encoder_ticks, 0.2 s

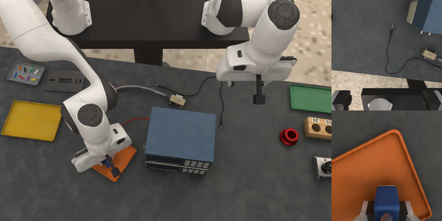R joints -7 53 31 86 -39 43 7, 765 -142 28, 16 1 -99, 52 -85 7, 20. L joints 6 1 0 112 0 67 5, 619 309 304, 0 0 -100, 0 -100 0, 80. Camera 1071 33 1046, -44 4 -90, 3 100 3
1963,2647,2403,3022,1606,2537,2128,20,2111,2060,2044,3326,2048,2806,2107,80

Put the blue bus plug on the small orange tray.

1964,2650,2404,3016,1610,2544,2124,60,2111,2059,2045,3326,2048,2806,2107,80
